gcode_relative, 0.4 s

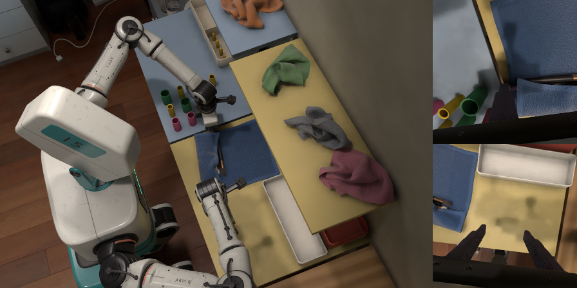R 357 -123 118, 14 0 -99, -1 -100 0, 90. L 431 262 15, 1 7 -100, -16 -98 -7, 0. Base. Camera 267 -600 1515, 9 46 -88, 93 -35 -9

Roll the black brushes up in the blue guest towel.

T2 G91 G1 X-1.7 Y-14.2 Z-0.5
